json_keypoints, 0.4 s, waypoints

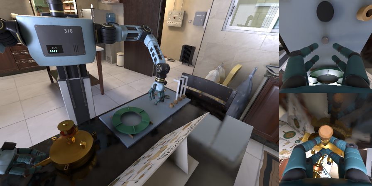R 494 -131 818, -5 78 -63, -88 -33 -34, 14, tips 18 -16 130, 19 15 130, -19 5 130, -19 -5 130. L 273 493 822, 5 -14 -99, 94 35 0, 35, tips 19 26 131, 19 -25 131, -19 -25 131, -19 25 131. Base. Camera 892 78 1302, -78 37 -51, 40 92 5
{"right": {"points": [500.0, -224.0, 893.7, 508.9, -125.2, 824.1, 478.6, -136.6, 812.4], "thumb": [18.1, -16.0, 130.2], "index": [18.6, 14.7, 130.3], "middle": [-18.6, 5.3, 130.1], "ring": [-18.6, -4.9, 130.3]}, "left": {"points": [266.9, 509.8, 940.3, 298.4, 503.0, 821.5, 247.0, 484.0, 821.7], "thumb": [18.6, 25.6, 131.4], "index": [18.6, -25.4, 131.2], "middle": [-18.6, -25.2, 130.9], "ring": [-18.6, 25.3, 131.2]}, "base": [0.0, 0.0, 0.000]}

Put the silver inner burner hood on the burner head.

{"right": {"points": [500.1, -223.7, 893.9, 502.5, -127.1, 821.9, 484.9, -133.8, 815.1], "thumb": [18.2, -3.1, 125.2], "index": [19.6, -7.4, 119.3], "middle": [-18.6, -16.0, 117.9], "ring": [-18.6, 16.7, 117.9]}, "left": {"points": [266.4, 510.2, 933.6, 297.9, 504.4, 814.7, 246.3, 485.2, 814.7], "thumb": [18.6, 25.8, 131.4], "index": [18.6, -24.9, 131.3], "middle": [-18.6, -25.5, 130.9], "ring": [-18.6, 25.4, 131.2]}, "base": [-0.1, -0.1, 0.000]}
